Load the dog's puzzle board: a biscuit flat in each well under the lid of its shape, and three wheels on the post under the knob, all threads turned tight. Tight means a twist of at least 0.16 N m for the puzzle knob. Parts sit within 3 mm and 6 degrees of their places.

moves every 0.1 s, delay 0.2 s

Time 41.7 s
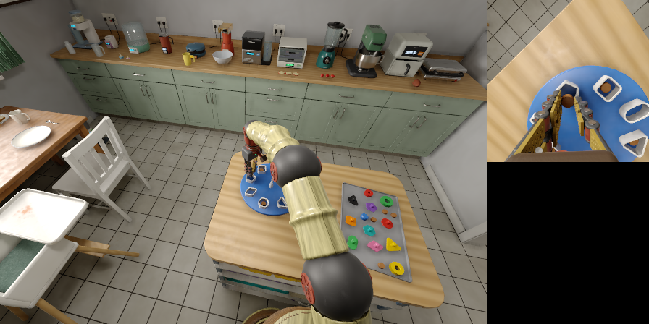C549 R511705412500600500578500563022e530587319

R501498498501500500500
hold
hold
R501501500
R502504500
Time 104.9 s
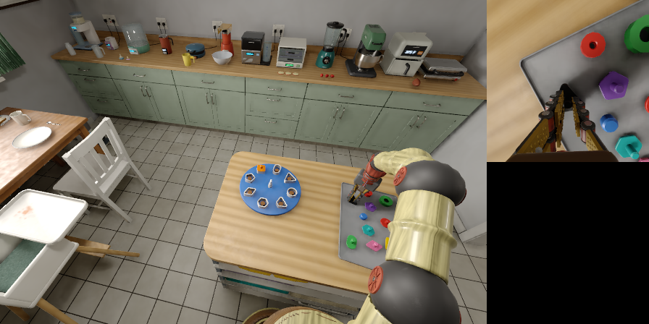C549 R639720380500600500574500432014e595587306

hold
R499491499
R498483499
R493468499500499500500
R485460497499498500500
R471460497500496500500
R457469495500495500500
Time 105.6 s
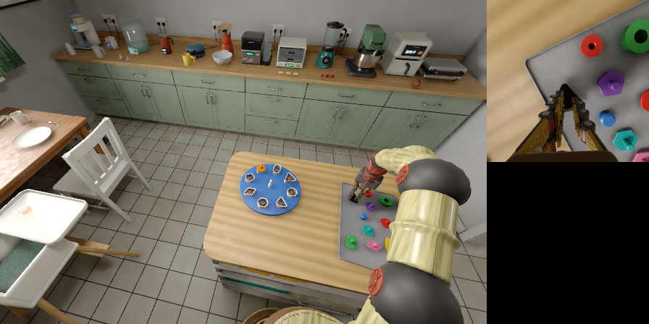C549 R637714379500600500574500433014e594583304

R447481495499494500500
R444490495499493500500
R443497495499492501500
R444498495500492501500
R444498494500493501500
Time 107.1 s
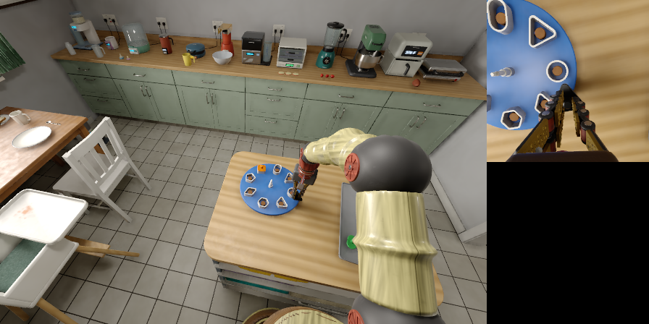C549 R561701374501600500593499462014e554560296

R485512498500498501500
R496507499
R500502499
hold
hold
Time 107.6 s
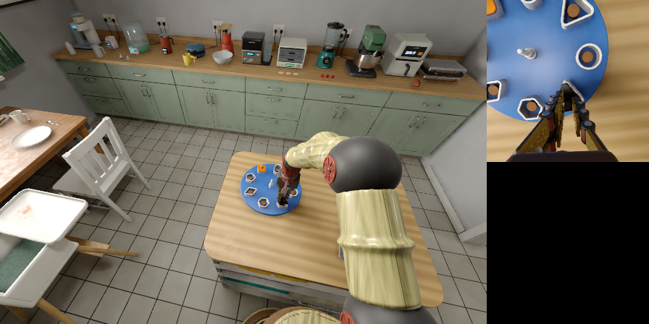C549 R547707373500600500595499468014e548563299

hold
hold
hold
R502498498
R502498498
hold
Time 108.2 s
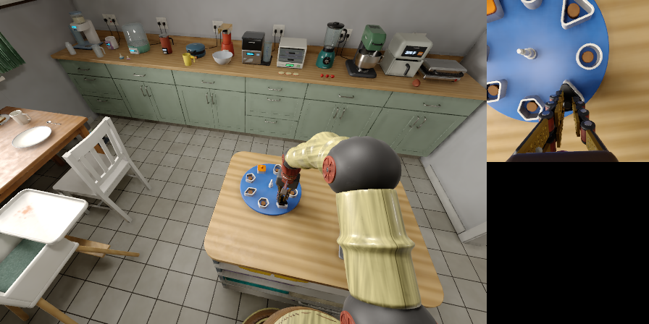C549 R547707373500600500595500468014e548563299

hold
R501502498501499500500
R502505498
R502508498
R501508499
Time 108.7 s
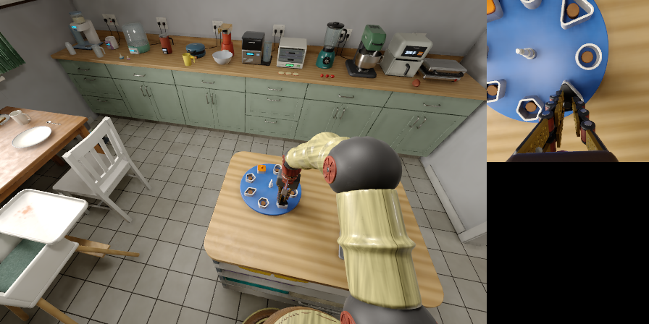C549 R547708373500600500595500469014e548563299

R501508499
R501506499
hold
R500501498
hold
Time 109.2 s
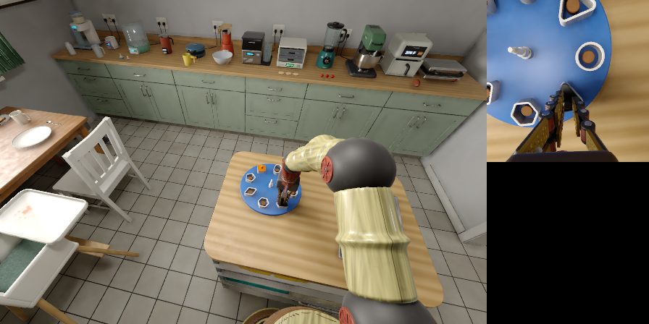C549 R548712373500600500595500469014e548566301

hold
R500501498500500500516
hold
hold
hold
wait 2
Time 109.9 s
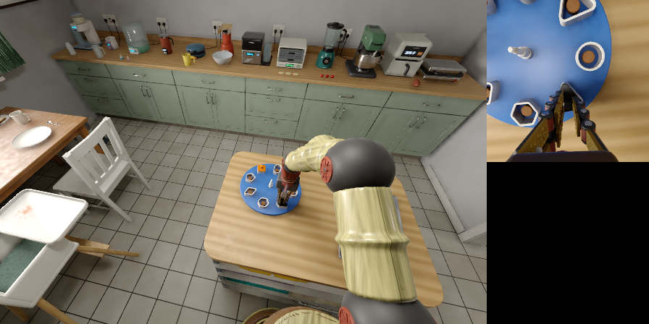C549 R547713373500600500595500469016e548566301

hold
hold
R501500498
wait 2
R501492498
R502485497
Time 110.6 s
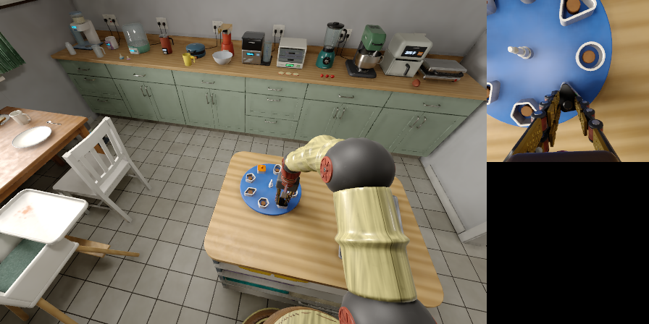C549 R547713373500600500595500469029e548566301

R507479495
R515480489500502500500
R529485481500504500500
R541490474500506500500
R549494469500506500500
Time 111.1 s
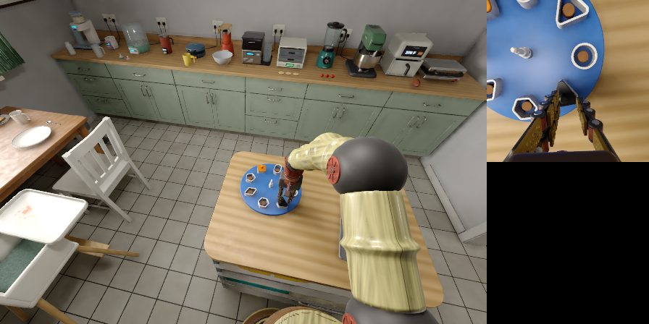C549 R549707372500600501595500469030e549562296

R550496468500507500500
R550499468499507500500
R550499468499507499500
R551499468499507499500
R551498468500507499500
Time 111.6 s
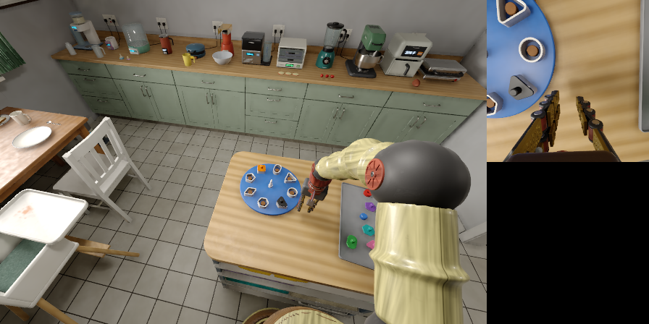C549 R572704357499600501591501458030e560556288

R551499467500507499500
R551499468500507499500
R551500468499506499500
R550502469499506499500
R547509470499506499500
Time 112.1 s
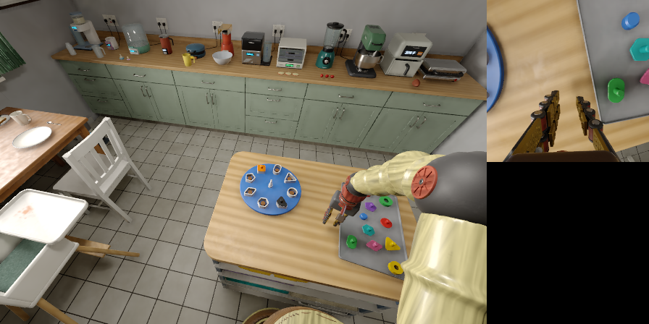C549 R597704342499600501585501447030e571553280

R542515473499506499500
R528517482499504499500
R514515491500502499500
R503509497
R500503499
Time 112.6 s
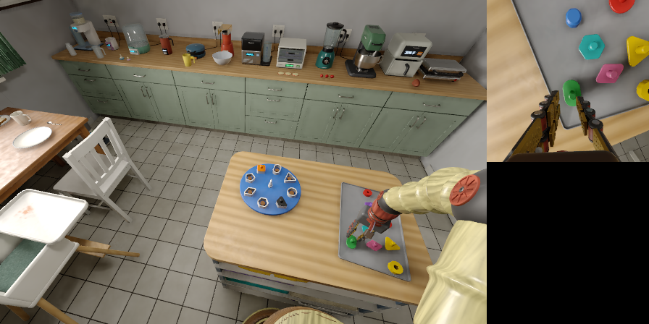C549 R618710328499600500579501439030e583556277

hold
hold
hold
hold
hold
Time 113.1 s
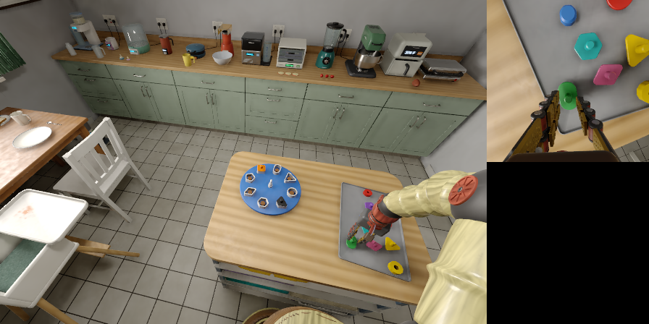C549 R619713328500600500579500439030e584557277

R499498500
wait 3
R500501498
R500505497
R500511497
R500515499500500500479
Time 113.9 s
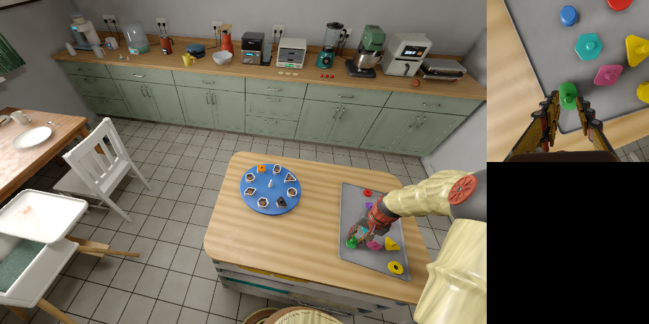C549 R619713328500600500579500439030e584558278

R499514499
R499509499
R499503498
hold
hold
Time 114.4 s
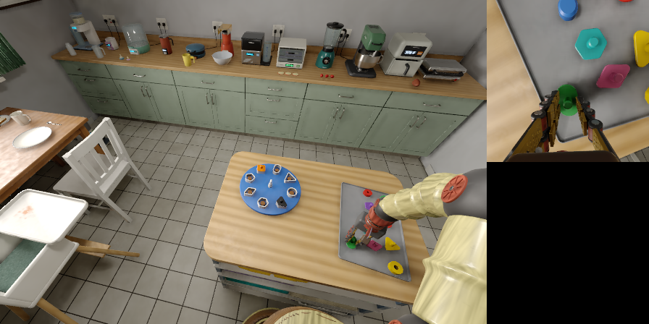C549 R619719327500600500579500439027e586561280

R500499500
R500499500
R500499500500500500494
hold
hold
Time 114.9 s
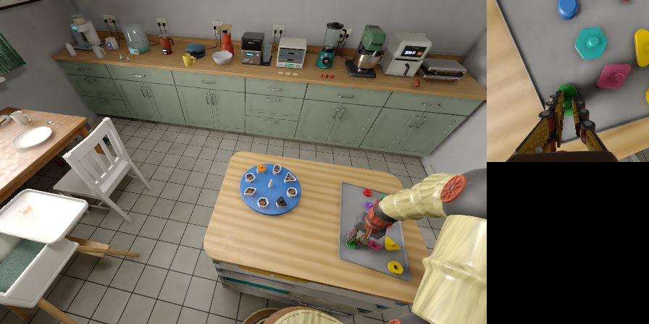C549 R619720327500600500579500439014e587562281

R499491499
R499481500
R495466505
R488458512
R479460526500499500500
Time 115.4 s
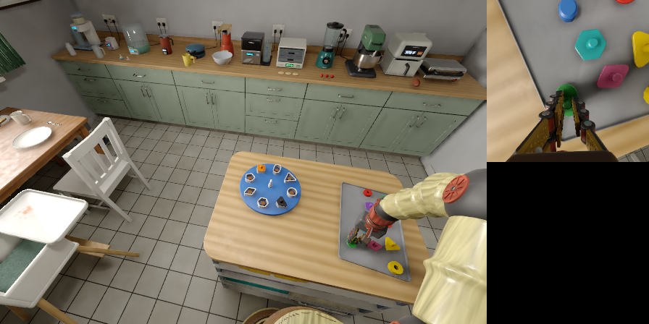C549 R619718327500600500579500439013e585560279

R472471538499498500500
R467484546499498501500
R465492548500498501500
R465497547501498501500
R464498546
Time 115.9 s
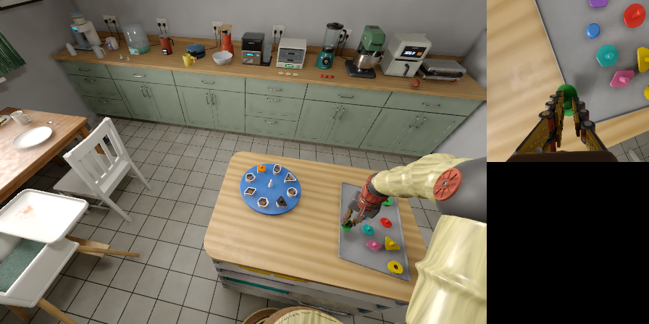C549 R609701342501600499580499440013e576554280

R464498546501498501500
R464498547501498501500
R465498548501498501500
R466499547501498500500
R466499547501498500500
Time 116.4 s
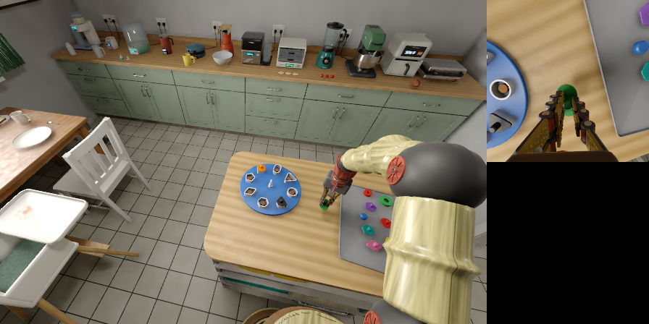C549 R593700364500600499582499443013e568560292

R466499547501498501500
R466498547501498501500
R466498546
R465498546502498500500
R465498546
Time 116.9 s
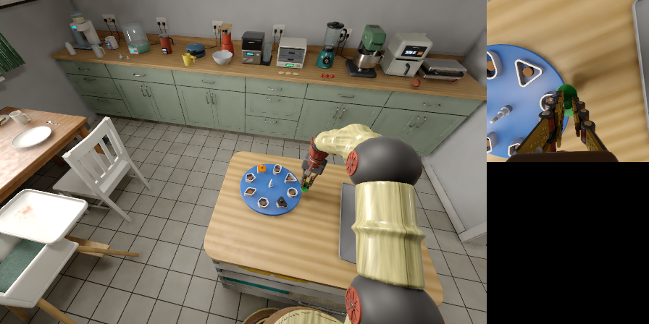C549 R575701390500600499584499446013e561570306

R466499546501498501500
R467500546501498501500
R468505544501498501500
R471510540
R480514526501499500500
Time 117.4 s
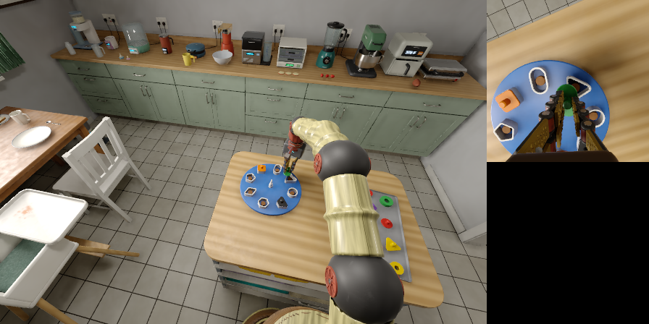C549 R557701415500600499586499448013e553585319

R490513513
R498507502
hold
hold
R500498499
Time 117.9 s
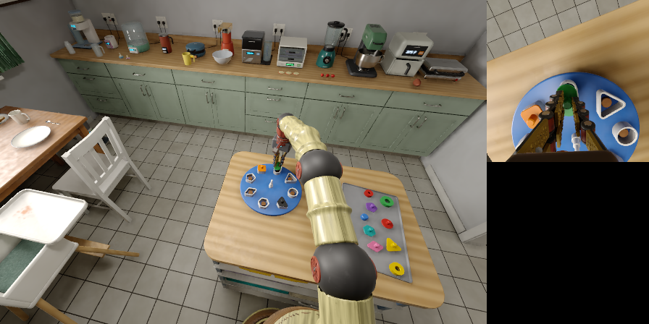C549 R549707426501600500586499449013e548600327

hold
R500500499500499500500
R501502499500498500500
R502506499500498500500
R502509498
